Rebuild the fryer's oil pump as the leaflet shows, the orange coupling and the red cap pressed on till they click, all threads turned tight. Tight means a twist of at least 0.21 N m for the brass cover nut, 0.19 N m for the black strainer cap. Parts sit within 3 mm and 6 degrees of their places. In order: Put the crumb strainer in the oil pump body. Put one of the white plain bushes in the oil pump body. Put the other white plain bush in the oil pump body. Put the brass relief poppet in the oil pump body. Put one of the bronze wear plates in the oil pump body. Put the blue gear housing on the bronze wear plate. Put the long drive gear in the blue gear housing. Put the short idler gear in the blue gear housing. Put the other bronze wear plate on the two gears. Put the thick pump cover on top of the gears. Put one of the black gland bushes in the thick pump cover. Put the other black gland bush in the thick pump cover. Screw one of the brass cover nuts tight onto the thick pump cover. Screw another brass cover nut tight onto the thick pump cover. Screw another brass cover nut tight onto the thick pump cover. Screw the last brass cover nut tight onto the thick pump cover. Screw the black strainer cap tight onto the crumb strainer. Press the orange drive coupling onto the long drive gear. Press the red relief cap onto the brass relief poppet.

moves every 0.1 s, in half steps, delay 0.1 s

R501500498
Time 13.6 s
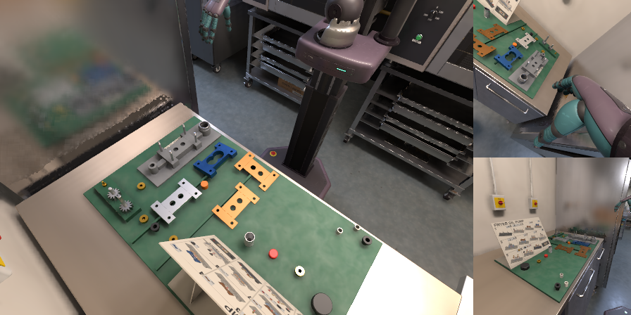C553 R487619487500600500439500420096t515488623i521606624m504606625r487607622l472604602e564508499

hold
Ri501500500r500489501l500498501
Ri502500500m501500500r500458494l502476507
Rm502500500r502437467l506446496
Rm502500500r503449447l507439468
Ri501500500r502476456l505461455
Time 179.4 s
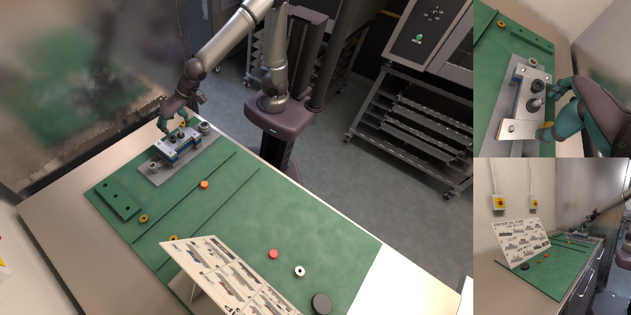C553 R445675417500600500412500452061t521504624i524579626m506579625r490540566l478539560e530577475

R485500526t497518499
R494500531t493512499
R499500534
R504502534t489499500
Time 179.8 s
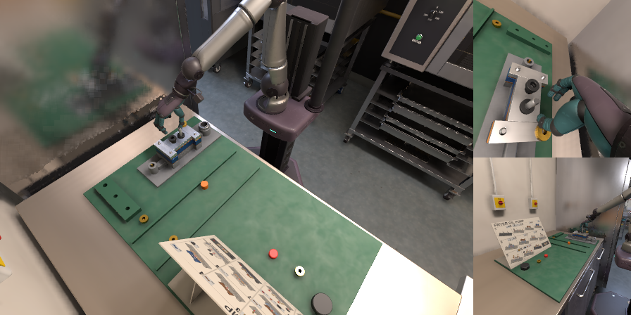C553 R443674420499600499412499452037t524527622i524579626m506579625r490540566l478539560e531577476

R514504531t487492501
R525504524t488486502
R528506509t491482503
R527504491t497479503
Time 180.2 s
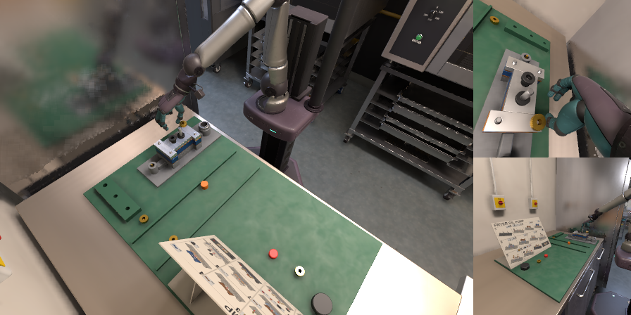C553 R445674424499600500412499452039t507525622i524579626m506579625r490540566l478539560e534577476

R517504481t503482502
R507502475t508488501
R499500474t511494501
R496500472t511501501
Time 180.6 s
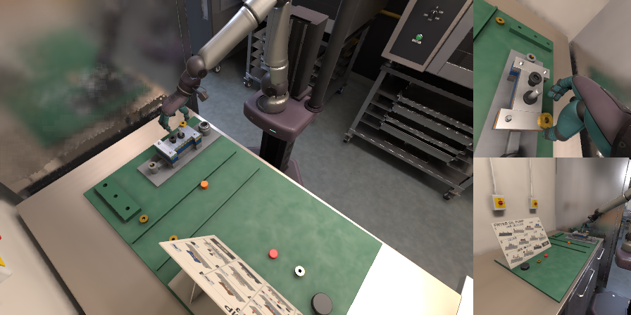C553 R447675421500600500412500452062t508502624i524579626m506579625r490540566l478539560e534577475

R488498476t510507501
R479498481t508512501
R476498499t505516500
R476500515t501517500
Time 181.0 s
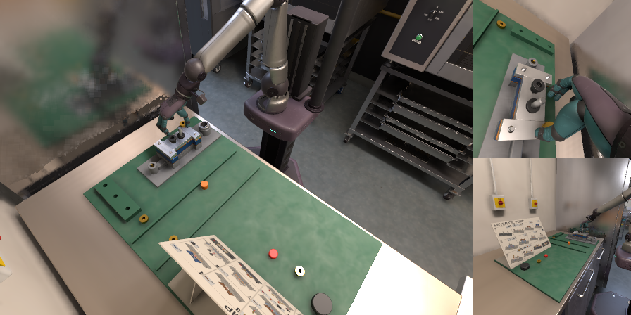C553 R445675417500600500412500452060t522504624i524579626m506579625r490540566l478539560e530577475

R485500526t497516499
R494500531t494511499
R500500533t489506499
R504502534t490499501
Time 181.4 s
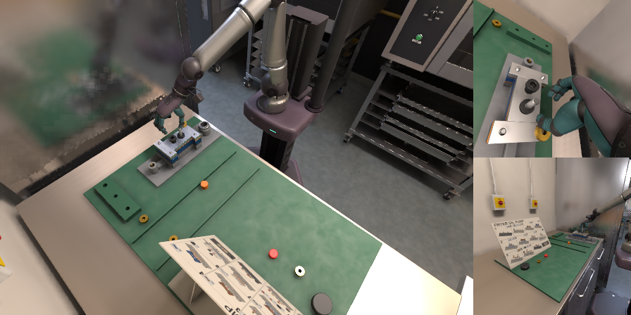C553 R443674420499600499412499452038t525526622i524579626m506579625r490540566l478539560e530577476

R516504532t487492501
R525506527t487486502
R535506514t489481502
R540506500t495477503
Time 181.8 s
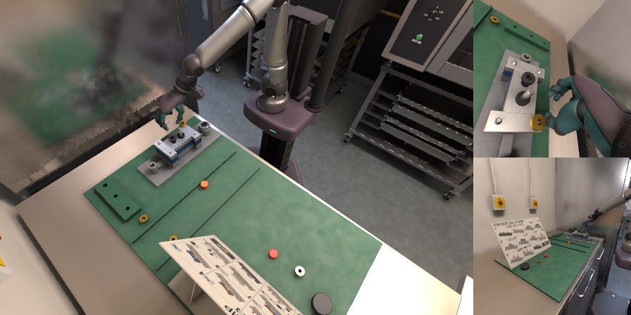C553 R445674424499600500412499452038t507527622i524579626m506579625r490540566l478539560e534577476

R533504493t502479502
Rt505487501
Rt506499501
Rt505506500
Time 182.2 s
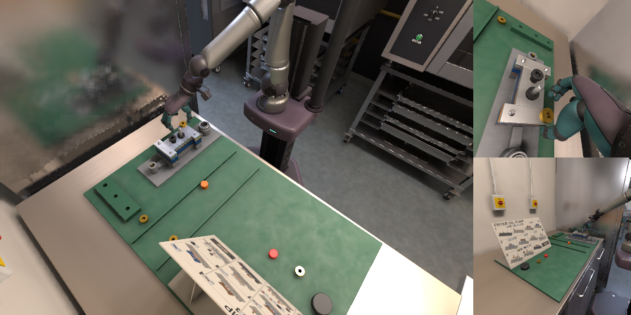C553 R449675423499600500412499452058t511506624i524579626m506579625r490540566l478539560e538576475

Rt504508500
hold
hold
Rt501502500
R499500502
Rt501503500
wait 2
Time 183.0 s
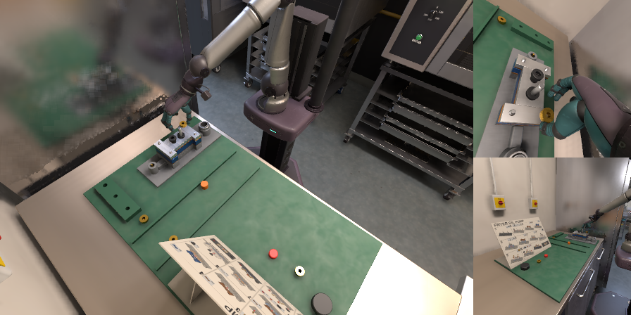C553 R449675423500600500412500452051t515513624i524579626m506579625r490540566l478539560e537576475

R490500490t501503500
R483500479
R482500471t501505500
R484500468
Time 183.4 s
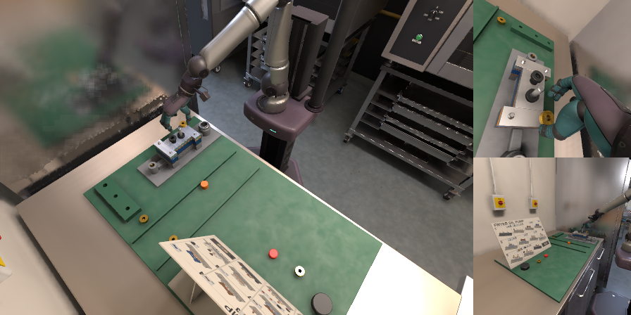C553 R448675421500600500412500452059t514505624i524579626m506579625r490540566l478539560e534577475

R479498471t503514500e464504508
R473498479t501517500
R470500500t498518499
R475500516t495514499
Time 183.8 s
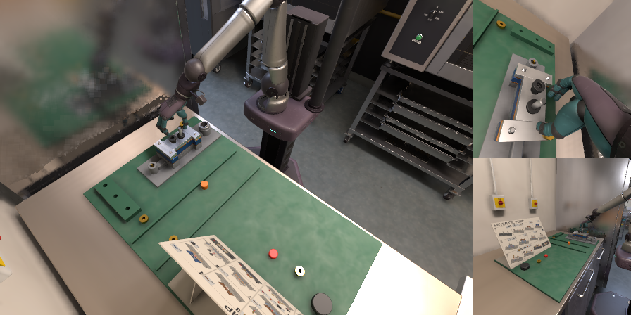C553 R444675417500600500412500452047t521517624i524579626m506579625r490540566l478539560e529577476

R487500527t494507499
R497500530t494500500
R504500531t495495500
R510502530t496491501
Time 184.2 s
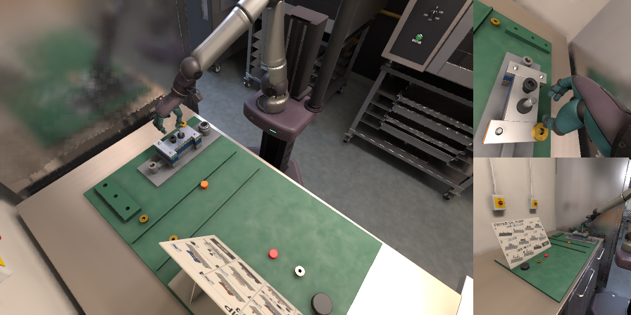C553 R442675421499600500412499452036t515528623i524579626m506579625r490540566l478539560e529577478

R519502527t497488501
R527504521t499485502
R530504503t501483502
R528502486t504485501
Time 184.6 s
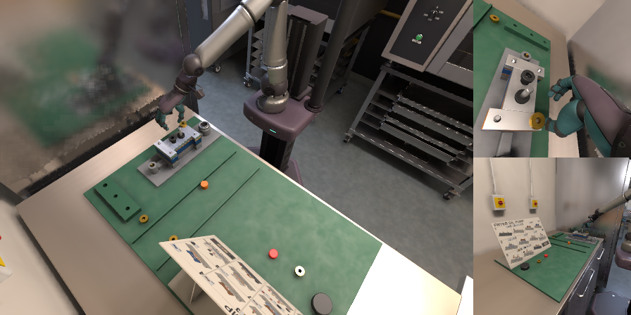C553 R445675424499600500412499452048t509516624i524579626m506579625r490540566l478539560e533577477

R515500477t506491500
R506498472t507496500
R499498472t508501501
R495498471t507506501
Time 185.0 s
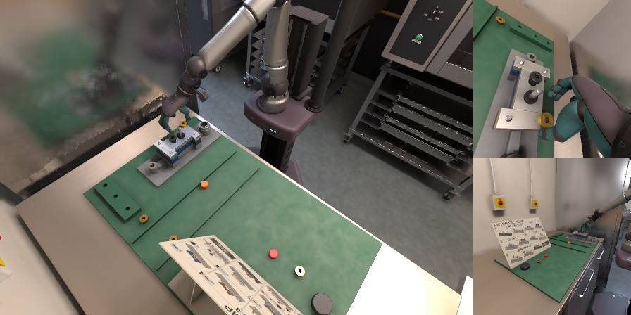C553 R447675421500600500412500452062t513502624i524579626m506579625r490540566l478539560e533577476

R485498473t506510501
R476498479t504514500
R471500498t501516500
R475500516t497516500
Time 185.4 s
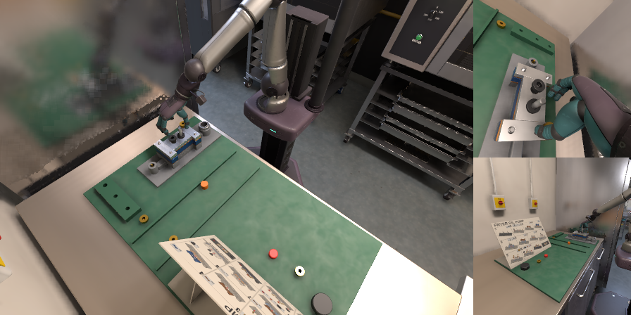C553 R444675417500600500412499452053t522511624i524579626m506579625r490540566l478539560e529577476

R487500527t495509500
R496500532t492505500
R502500534t490501500
R507502533t489494500
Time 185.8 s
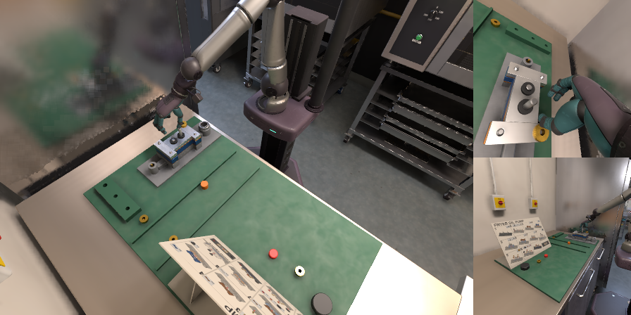C553 R442675420499600499412499452037t523527623i524579626m506579625r490540566l478539560e529577477

R518504532t487489500
R526506525t488483501
R531504506t495482501
R525500487t500485501
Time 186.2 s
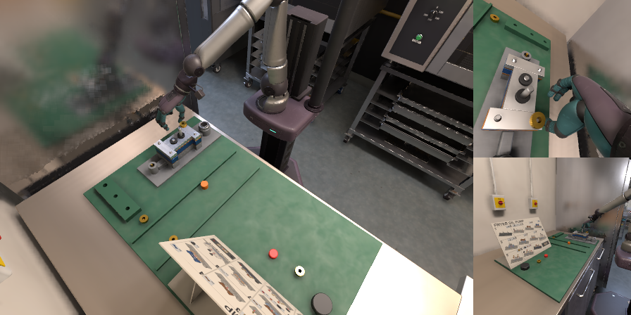C553 R445675424500600500412500452049t508515623i524579626m506579625r490540566l478539560e533577477

R515500477t503492500
R505500474t505496500
R498500473t506501501
R493498472t507505501
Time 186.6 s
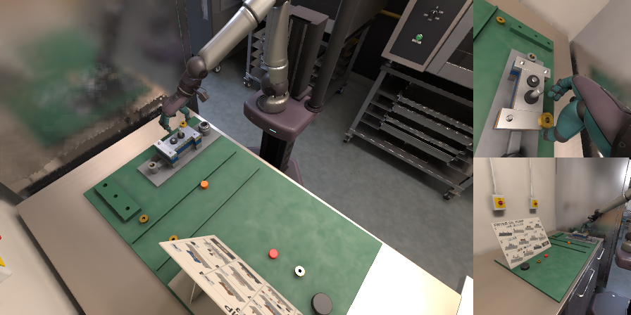C553 R447676421500600500412500452061t508503623i524579626m506579625r490540566l478539560e533577477

R482498474t508509501
R474498478t510514501
R470498493t511518501
R471496505t509523500
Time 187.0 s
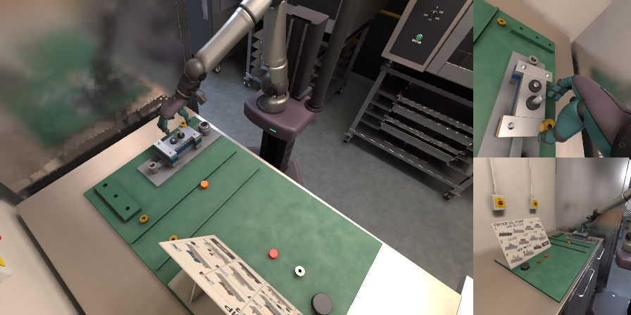C553 R445675418500600500413500452066t519498624i524579626m506579625r490540566l478539560e529577477

R479498521t501526499
R490500530t496519498
R499500534t492510499e509500515
R507500533t492501500
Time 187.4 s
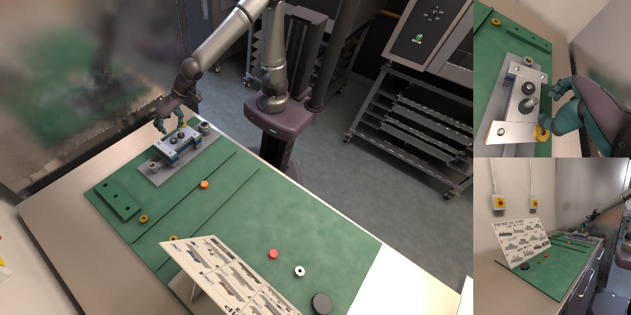C553 R442675420499600500412499452035t523529622i524579626m506579625r490540566l478539560e529577478

R517502531t491493502
R526502522t492488502
R530504507t494483503
R527504491t497479503
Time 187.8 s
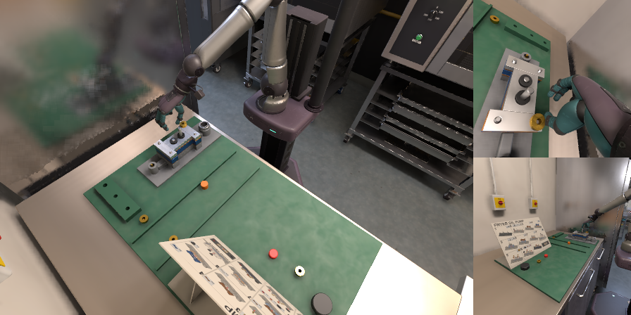C553 R444675424499600500412499452034t510530622i524579626m506579625r490540566l478539560e533577478

R520504477t502479503
R514504475t506475503
R511506473t509473503
R507506470t513473502
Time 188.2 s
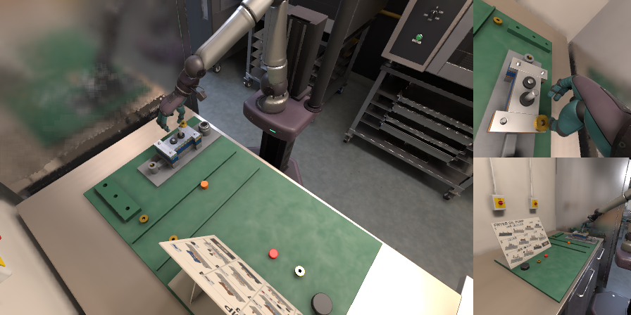C553 R445675421499600500413499451040t500524622i524579626m506579625r490540566l478539560e532577478

R502506471t519473502
R495506476t524475501
R493506492t529479501
R497504508t533483501
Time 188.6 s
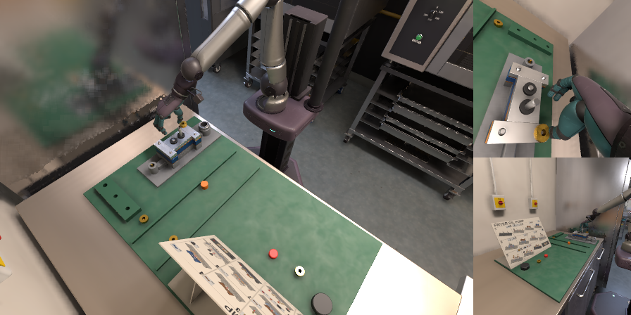C553 R442675418499600500413500450055t497509622i524579626m506579625r490540566l478539560e527578478

R505504516t534488501
R511506521t529492500
R517506521t528493500
R520508523t526493499
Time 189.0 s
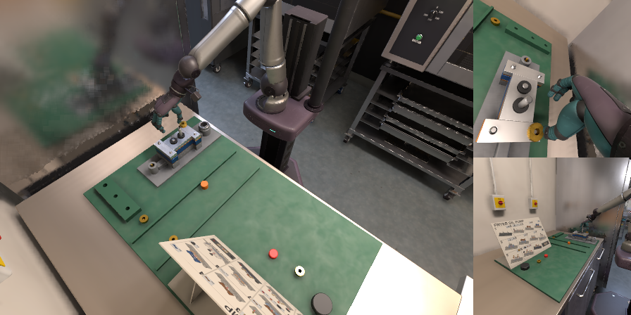C553 R441674421499600500413500450053t510511623i524579626m506579625r490540566l478539560e527578479

R529506522t523492499
R538508516t520490499
R543508500
R539508485t517482500
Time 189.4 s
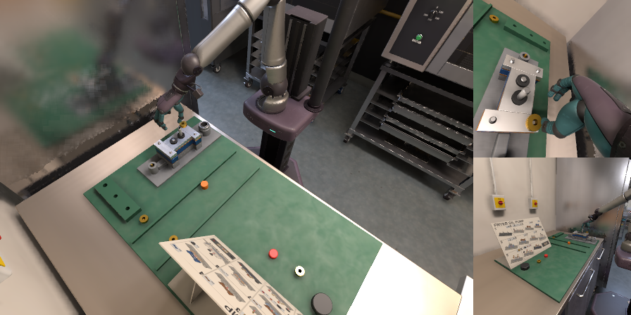C553 R443674425499600500413499451041t516523622i524579626m506579625r490540566l478539560e532577479

R533508473t517478501
R526508467t519475501
R521508466t522474501
R518508463t525474500
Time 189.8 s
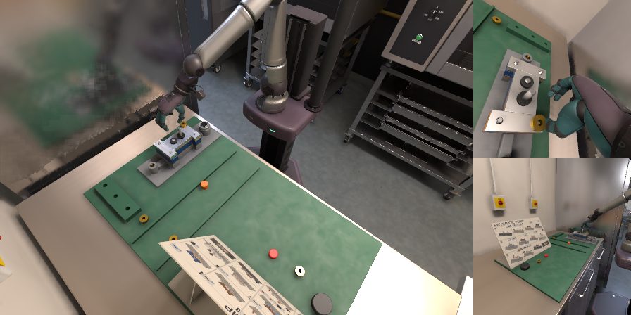C553 R444674422499600500413499451044t505520623i524579626m506579625r490540566l478539560e531577478

R508508466t528476500
R500508470t531478499
R498508486t534482499
R500508503t536487499
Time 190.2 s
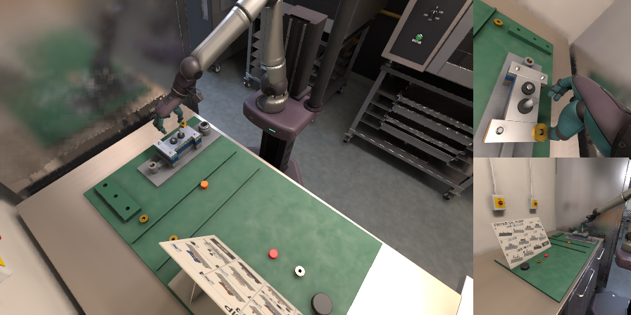C553 R442675419499600501414500449058t500507622i524579626m506579625r490540566l478539560e527578479

R507506513t537492499
R515506517t534496499
R518506519t531498499
R523508520t524498499
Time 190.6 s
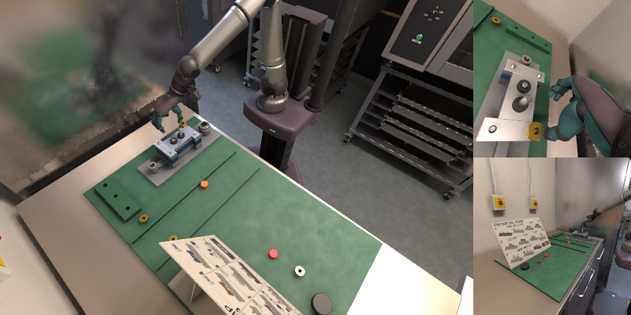C553 R441675422499600500414500450054t511510623i524579626m506579625r490540566l478539560e527578480

R529506518t523497499
R540508513t521495499
R546508502t518492500
R550508491
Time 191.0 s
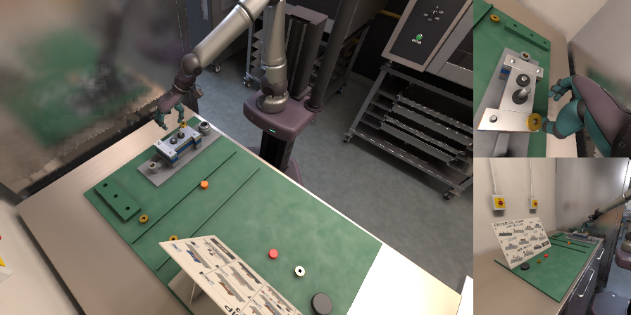C553 R443675425499600500413499451039t516525622i524579626m506579625r490540566l478539560e532577479

R544508486t517482501
Rt519477502
Rt522472502
Rt523469502
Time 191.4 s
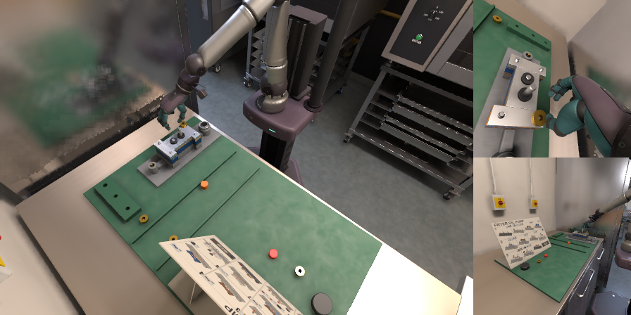C553 R445674424498600500413498451034t510530621i524579626m506579625r490540566l478539560e535577478

Rt525466501
Rt526464500
R520504497t527462499
R507494500500502500500t525461498e498500506
